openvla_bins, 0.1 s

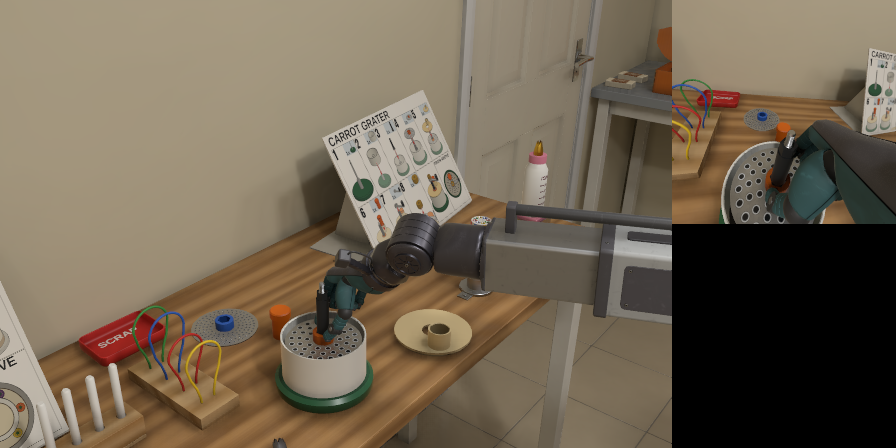R -18 159 1149, -39 89 25, -32 -39 86, 14, tips 15 22 121, 16 70 123, 7 32 70, -7 29 65, -17 31 57. Base. Camera 1635, -2 -90 -44

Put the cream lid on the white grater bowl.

131 124 128 128 134 128 66 128 128 128 127 129 128 128 129 130 127 129 130 127 128 130 128 128 128
